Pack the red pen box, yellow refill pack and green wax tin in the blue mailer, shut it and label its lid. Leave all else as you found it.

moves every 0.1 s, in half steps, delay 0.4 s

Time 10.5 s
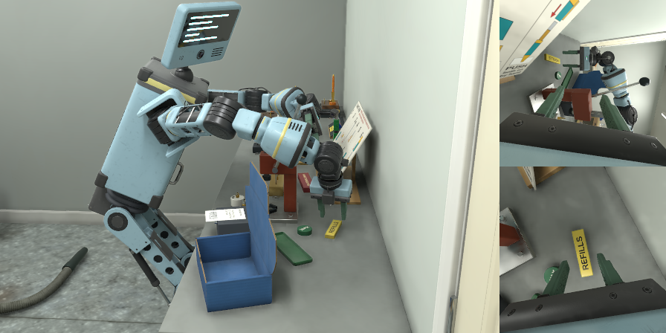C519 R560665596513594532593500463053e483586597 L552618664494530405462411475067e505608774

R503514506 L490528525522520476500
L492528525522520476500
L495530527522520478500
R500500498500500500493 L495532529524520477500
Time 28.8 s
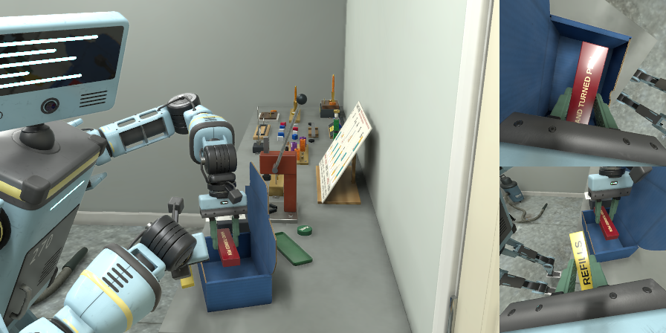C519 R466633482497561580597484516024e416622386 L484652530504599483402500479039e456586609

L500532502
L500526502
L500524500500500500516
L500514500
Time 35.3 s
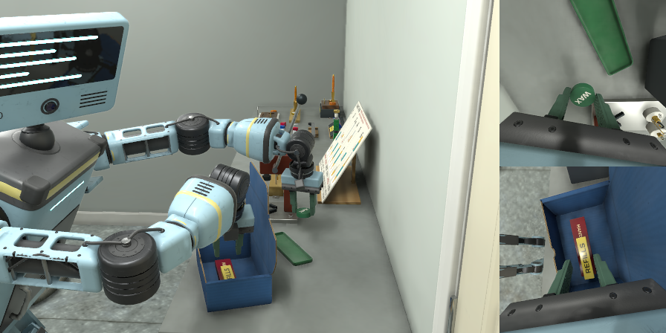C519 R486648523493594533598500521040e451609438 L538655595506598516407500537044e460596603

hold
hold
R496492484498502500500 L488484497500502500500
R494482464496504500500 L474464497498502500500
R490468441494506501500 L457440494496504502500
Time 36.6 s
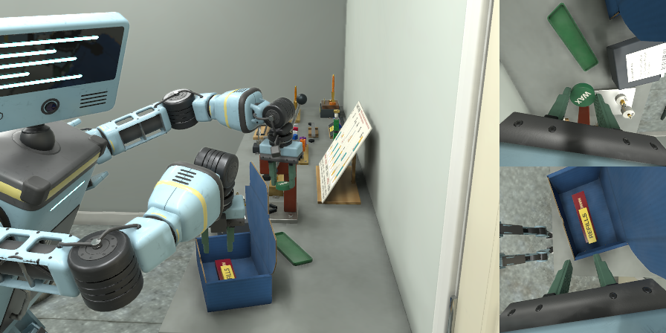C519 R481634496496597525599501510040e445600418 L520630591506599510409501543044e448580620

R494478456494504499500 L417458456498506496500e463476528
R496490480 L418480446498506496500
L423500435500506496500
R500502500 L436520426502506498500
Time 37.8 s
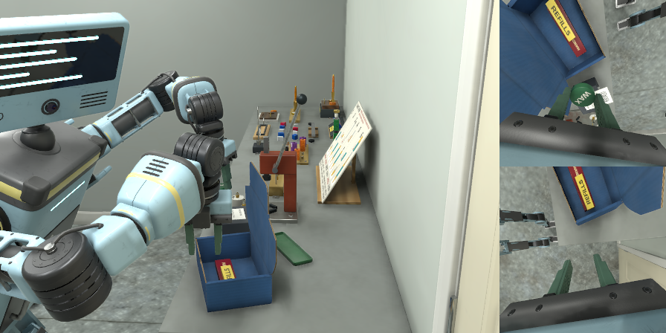C519 R478625477498598518600502504040e438594406 L479625555511599511417503555044e444569619

hold
L500500500
hold
B500500501
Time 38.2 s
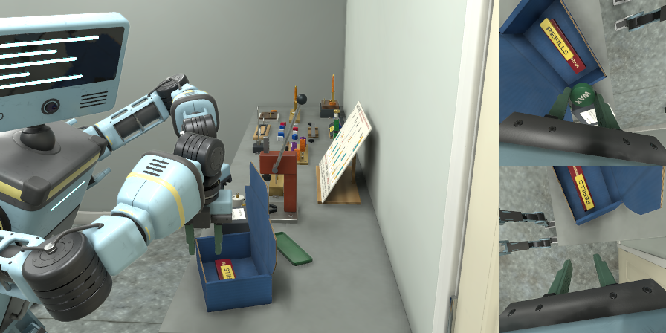C519 R478625477498598518600502504040e438594406 L477632545510598514418500558044e449570610

B498497510
B496493526
B494488544
B492484557
B490481564
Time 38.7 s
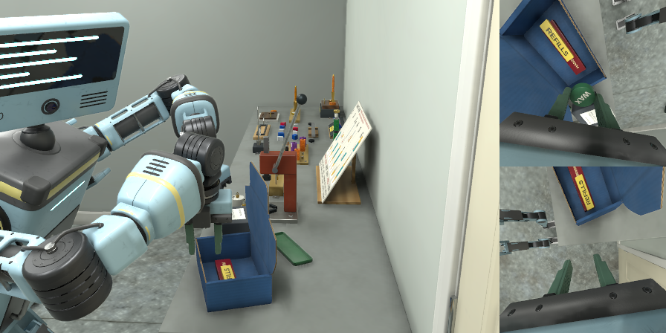C519 R478625478497598518600502504040e439594407 L476633546510599514418500557044e448570611

B490481563
B492484556
R502500500 B494488543
B496493526
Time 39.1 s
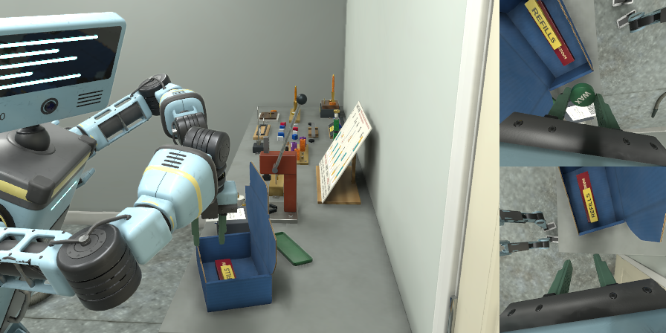C519 R479625491495598517598502520040e451594414 L466632558507599516410500543044e429570617

hold
hold
hold
hold
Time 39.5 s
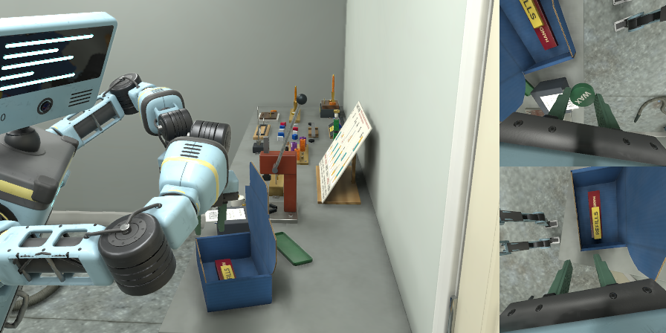C519 R478625501492598516594502533040e461594422 L457632566505598516405500531044e411570621

hold
hold
R516492498 L511506489
R536484496502502502500 L526514477
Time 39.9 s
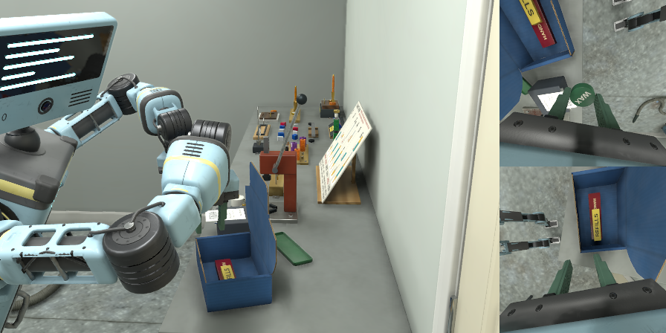C519 R478625502493598516594502533040e461594422 L457632567505598517405500531044e411570621

R557472492502504502500 L543526463
R573462487502504500500 L555532452
R581456482500506498500 L561536444
R582460480496508498500e499456530 L562536441500500498500
R586478491491510495500e499452548 L563536443
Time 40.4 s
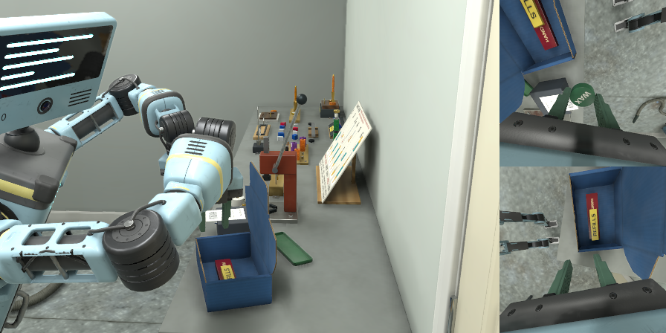C519 R483622501492598517595502532040e461593424 L460634563505599517405500531044e416572616

R583498508487512493500 L559534450
R562516516485510493500 L544530461
R538516516487506495500 L530516475
R517512510 L513506487
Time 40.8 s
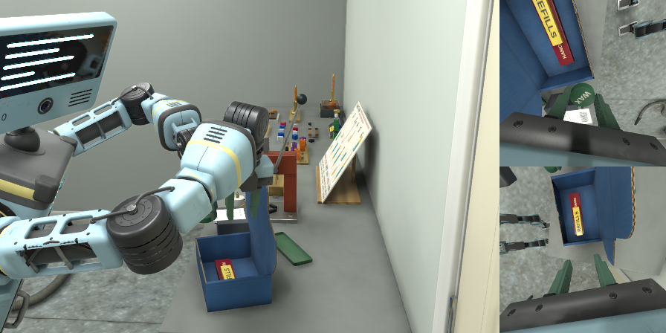C519 R501613497494598516596502527040e461585432 L473642551505598517405499531044e427576601

R504504504498502496500
hold
R500500500 L500500500
R500502500500500500490 L502504500
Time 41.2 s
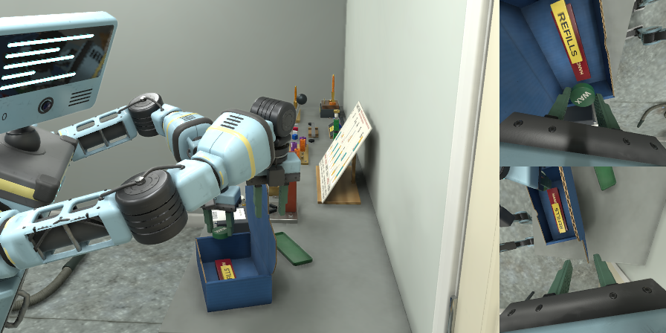C519 R513616500497600507598501521040e462584443 L481647544505599517405499531044e432580593

R500500500 L502520500
R500500498 L500538500
L500558500e506520497
L500568500e510528497
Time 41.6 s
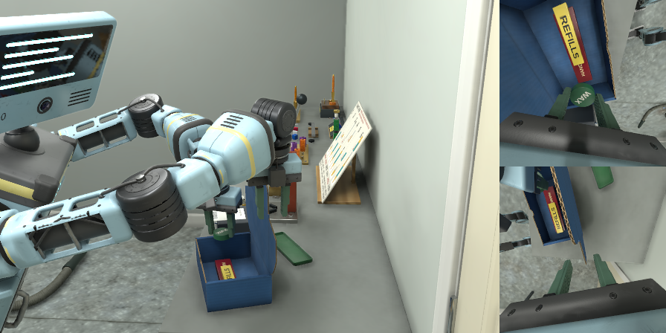C519 R513616500499600507598500521040e462584443 L482647544505599516405500531044e432581593

L500558498
L500540498
L500530500
L500524500500502500514
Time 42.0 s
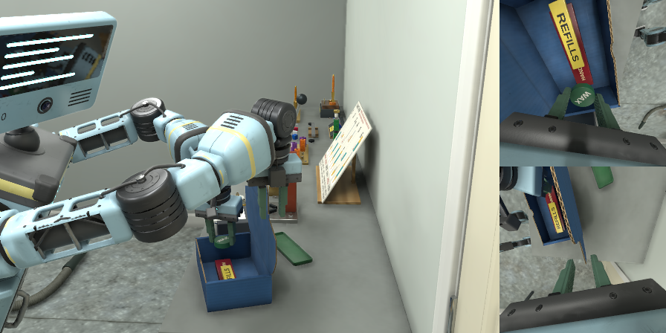C519 R513616499499600507598500521030e462584443 L482657543505599516405500531044e433586593

L500516500
hold
hold
L500494500
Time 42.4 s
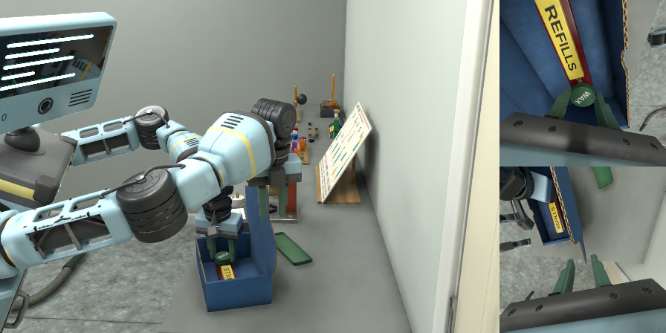C519 R513616499499600507598500521030e462584443 L482666543505599516405500531044e434590592

L500476500
L500452502500498498500
L498422504
L496400504500496498500
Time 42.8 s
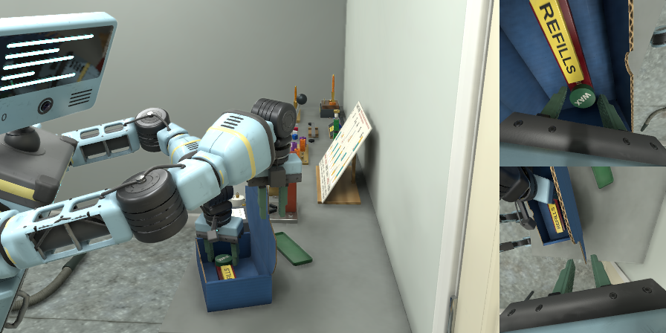C519 R513616499499600507598500521030e462584443 L482667543505599516405500531058e434590592

L495388509498494498500e477440512
L493388513498492496500e473440515
L491392527495486494500e467444528
R500498500 L490400541493480493472
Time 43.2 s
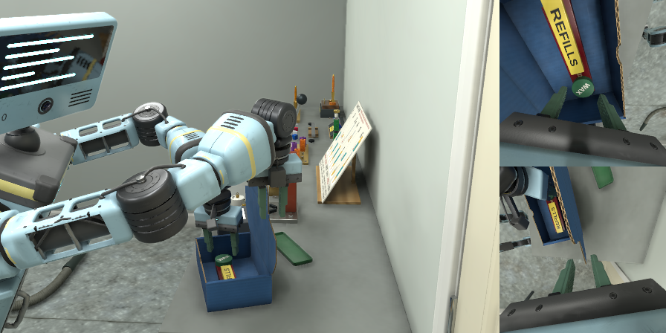C519 R513616499499600507598500521030e462584443 L482654544506598516405501530058e432582594

L494412561489474491500
L502424574485470493500
L520434580482470500500
L540444572478472504500
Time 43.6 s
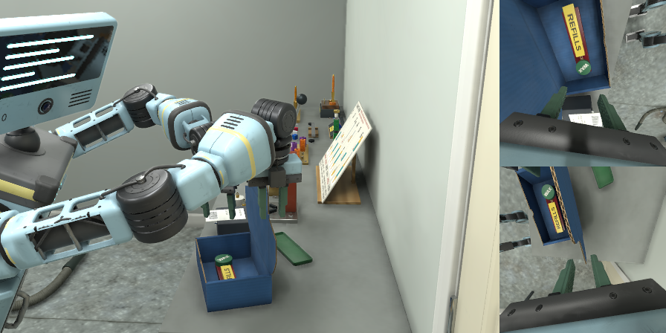C519 R513616499499600507598500521030e462584443 L480631548508599514403505522058e425570600

L561472548479472508500
L574498521483472510500
L568518499489478509500
L549524491493486507500
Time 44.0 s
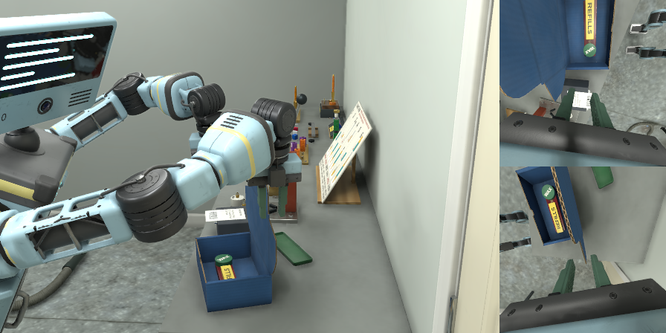C519 R513616499499600507598500521030e462584443 L483615564509599504400509500030e419568610

L525516491
L508506497500498500500
hold
hold
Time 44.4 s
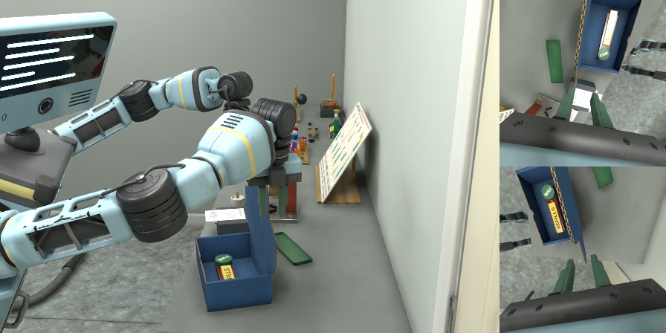C519 R513616499499600507598500521030e462584443 L497615568502600494402501481030e427574600

hold
hold
R500516502 L500514500
R500532502 L500530500
